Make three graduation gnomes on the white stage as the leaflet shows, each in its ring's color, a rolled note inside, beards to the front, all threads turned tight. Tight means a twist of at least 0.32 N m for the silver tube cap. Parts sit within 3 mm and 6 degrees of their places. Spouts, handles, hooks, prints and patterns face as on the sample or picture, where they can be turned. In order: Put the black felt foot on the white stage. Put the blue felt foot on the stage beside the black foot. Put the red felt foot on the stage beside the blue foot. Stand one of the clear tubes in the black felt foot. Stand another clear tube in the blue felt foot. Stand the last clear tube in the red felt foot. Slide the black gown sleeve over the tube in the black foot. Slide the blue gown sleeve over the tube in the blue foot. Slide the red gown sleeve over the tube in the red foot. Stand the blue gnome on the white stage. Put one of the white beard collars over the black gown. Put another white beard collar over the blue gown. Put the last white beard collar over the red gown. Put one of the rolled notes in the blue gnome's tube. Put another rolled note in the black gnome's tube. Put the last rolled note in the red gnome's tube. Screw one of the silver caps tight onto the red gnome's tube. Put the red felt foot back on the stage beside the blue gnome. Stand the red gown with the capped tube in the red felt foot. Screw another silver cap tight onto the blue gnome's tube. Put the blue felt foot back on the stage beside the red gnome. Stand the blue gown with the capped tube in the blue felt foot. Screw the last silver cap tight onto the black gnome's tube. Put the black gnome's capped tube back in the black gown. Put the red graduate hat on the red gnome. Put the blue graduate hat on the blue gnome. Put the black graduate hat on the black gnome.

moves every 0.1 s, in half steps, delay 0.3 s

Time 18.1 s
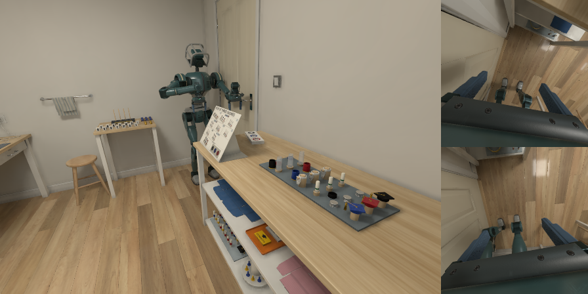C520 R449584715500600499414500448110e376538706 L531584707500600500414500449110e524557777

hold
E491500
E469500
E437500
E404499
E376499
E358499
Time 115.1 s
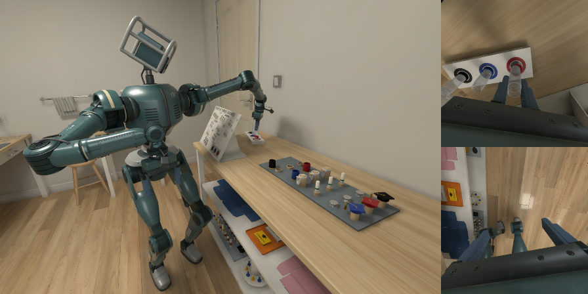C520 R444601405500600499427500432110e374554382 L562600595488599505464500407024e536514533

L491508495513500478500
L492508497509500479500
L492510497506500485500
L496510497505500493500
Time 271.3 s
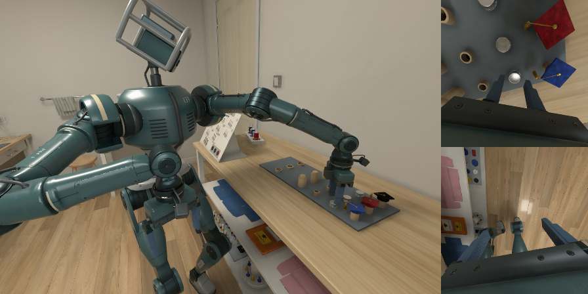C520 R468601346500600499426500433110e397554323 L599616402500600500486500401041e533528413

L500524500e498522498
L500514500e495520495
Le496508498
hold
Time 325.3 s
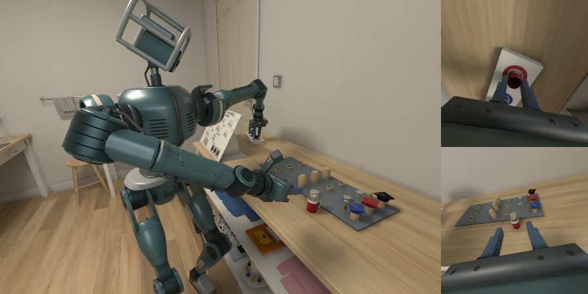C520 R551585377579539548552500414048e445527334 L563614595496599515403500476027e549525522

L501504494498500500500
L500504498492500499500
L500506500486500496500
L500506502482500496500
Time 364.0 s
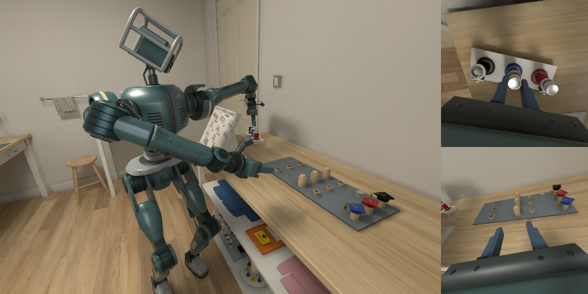C520 R538585410579539548552500415048e432527367 L562598615508600500505500400026e540520546

L498506498
hold
hold
hold
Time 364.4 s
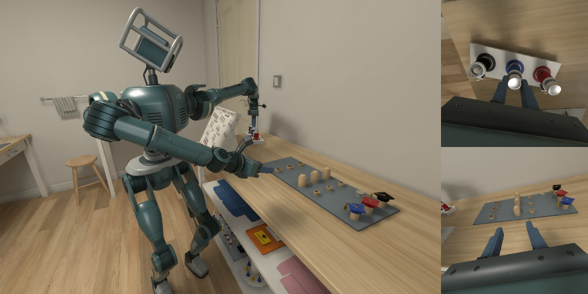C520 R538585410579539548552500415048e432527367 L561599616500600500505500400026e540523547

hold
hold
L500496500
L498490498
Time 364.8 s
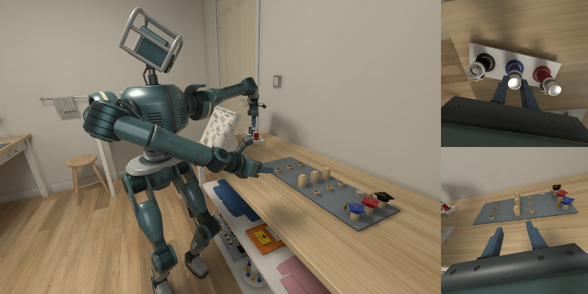C520 R538585410579539548552500415048e432527367 L561599615500600500505500400026e541522547

L498482498
L498478500
L500478502500500502500
L500480500
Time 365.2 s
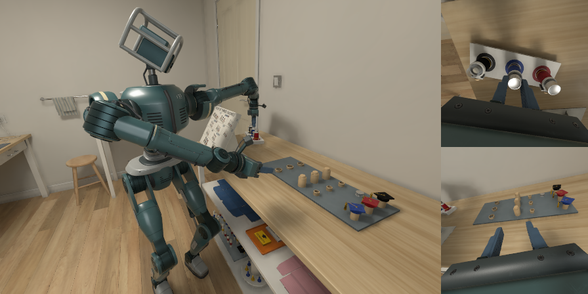C520 R538585410579539548552500415048e432527367 L561598615501600500505500400026e541522546

L500488500
hold
L500500500
hold
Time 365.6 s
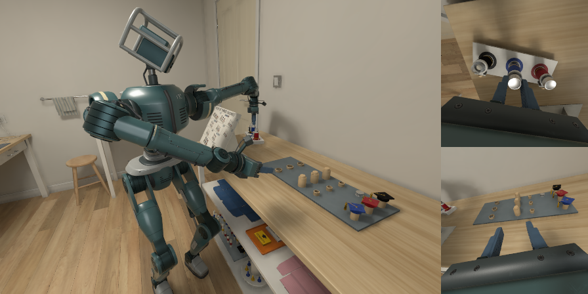C520 R538585410579539548552500415048e432527367 L561594615500600500505500400026e541521545

hold
L500472500
L498442500
L498420498e497470490
L501418492500502500500
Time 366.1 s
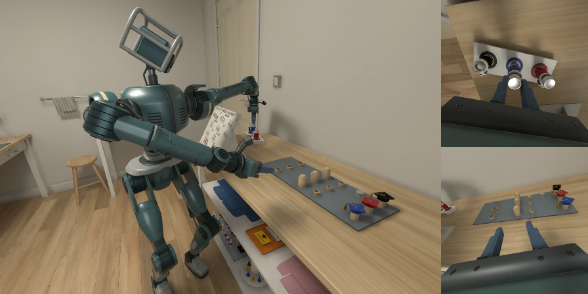C520 R538585410579539548552500415048e432527367 L560593615500600500505500400026e541521545

L504430466500506500500
L502452436500514500500
L505476400500528500500
L506494378500540502500
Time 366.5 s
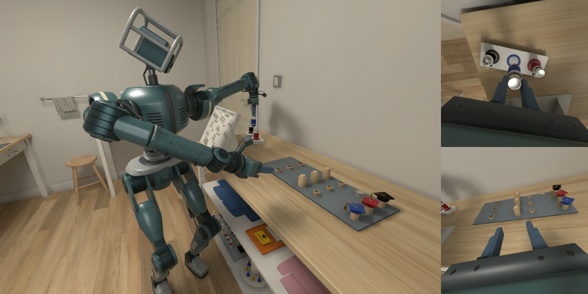C520 R538585410579539548552500415048e432527367 L560576614500600500504500400026e541515543

L505506366500548502500
L505512366498554502500e493460382
L505516366498558500500e482462389
L507516366498562500500e474466392
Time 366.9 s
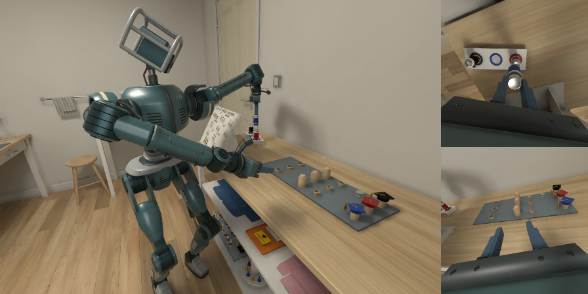C520 R538585410579539548552500415048e432527367 L561572592500600501481501402026e544506523

L505514366500564502500e465472395
L505514366500566502500
L505514368498568500500
L507514368498572500500
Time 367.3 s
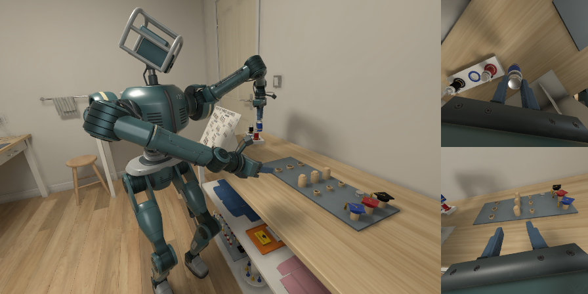C520 R538585410579539548552500415048e432527367 L563576563500600500441500419026e541498498

L507514366498572500500
L507514366500574500500e439484428
L507512368500574500500
L505512368498574502500
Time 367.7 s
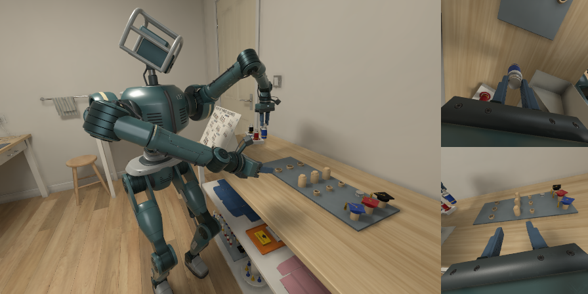C520 R538585410579539548552500415048e432527367 L564579534500600500409500459026e531494477

L505514368498574502500
R502502500500500500508 L507514366498572500500
R506506501500502502500 L507514366498572500500
R512514504500506502500 L507514368498570500500e456508466
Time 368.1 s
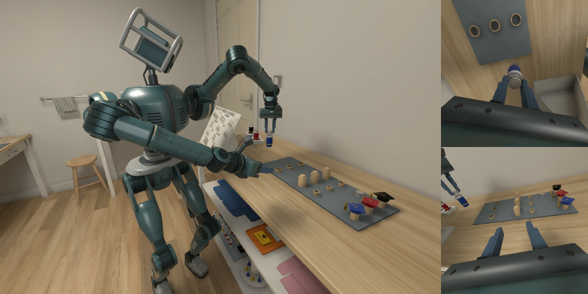C520 R538585410579539548552500415048e432527367 L565582506500600501401500513026e518492462

R519522507499510504500 L507514368498568500500e461510471
R527530508497514506500 L507514366498566500500e467514472
R535538511497518510500 L507514368498564500500e475520473
R539544511497522510500 L507514368498560500500e483524476
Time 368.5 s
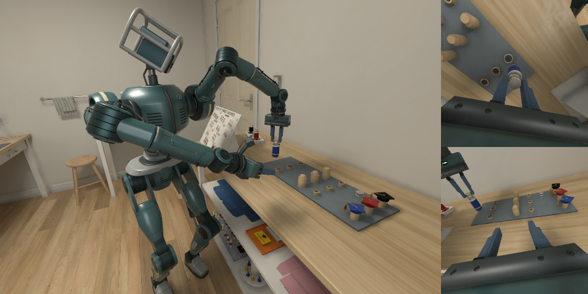C520 R539587411580540546550500413056e433529367 L566585477500600501421499561026e507494452

R543548512497524510500 L507514368498556500500e489530478
R545548510496524512500 L507516368498552500500e497536479
R545548508496526512500 L507524372500546500500e507544481
R545546508496526512500 L507532382500538500500e514548484
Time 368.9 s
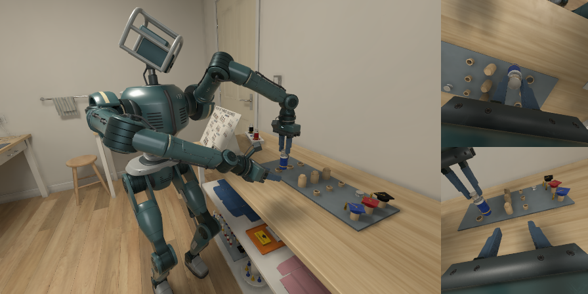C520 R547595413582546533537501407056e438537371 L567588449500600500457500590026e501498446

R544546506496524512500 L506546410498522500500
R542538503496524512500 L503556442498508500500
R538536503497522510500 L503554474
R536534503497518508500 L503542492
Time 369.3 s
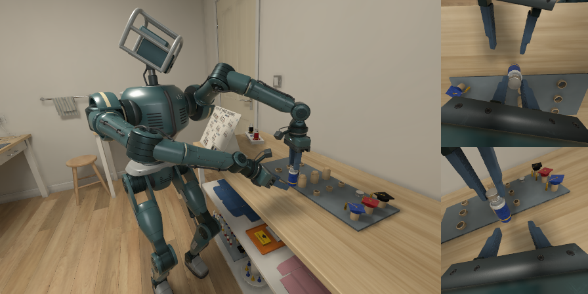C520 R557606414583554517519501402056e446548379 L568594422500600501488499599026e502508442

R532530502 L502526500
R528524504 L500512502
R522516503 L500504502
R518512502
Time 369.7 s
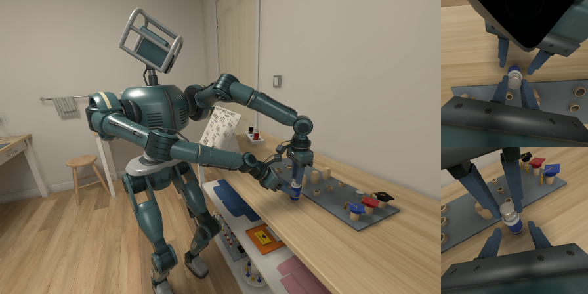C520 R565613415580560504505500400056e454552391 L568604417500600500490500599026e505516440

R512508502e504516519
R506504501e499516508
R502502498
hold
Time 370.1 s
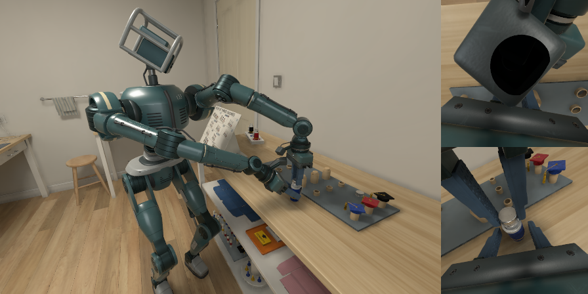C520 R570617415580560504505500400056e458554399 L568605417500600500489500599026e506517440

hold
hold
hold
hold
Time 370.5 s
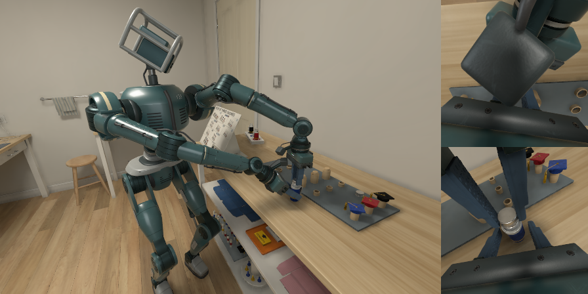C520 R570617415580560504505500400056e458557400 L568605417500600500489500599026e506517440

R502498498
hold
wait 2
R500500498500500500488
R501498496 L500502500
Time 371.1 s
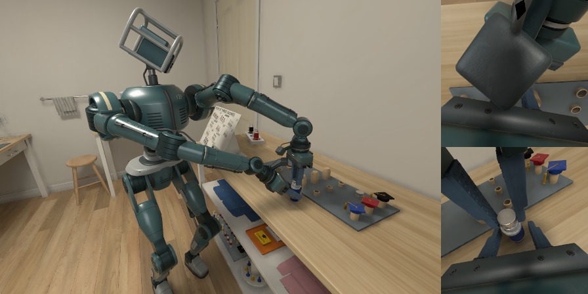C520 R570617415580559504505500400056e458556401 L568605417500600500489500599026e506517440

hold
hold
hold
R500500500500500500482
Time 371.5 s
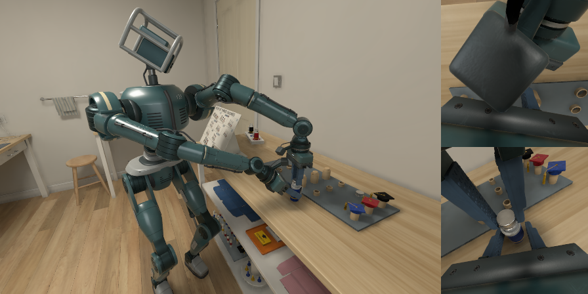C520 R571617414580559504505500400044e458556400 L568605417500600500489500599026e506517440

hold
hold
hold
L500500500
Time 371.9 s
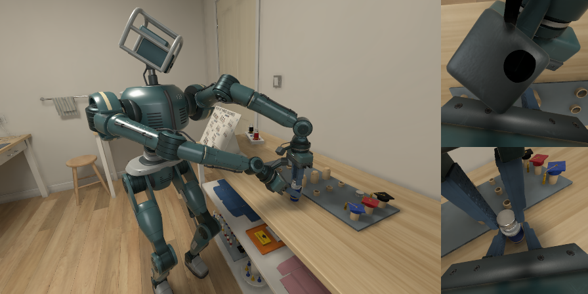C520 R570617415580559504505500400034e458556400 L568605417500600500489500599026e506517440

R500502498 L500498500
R500504498500500500490 L500496500
L500494500
L500494500
R500506500 L500494500
L500494500
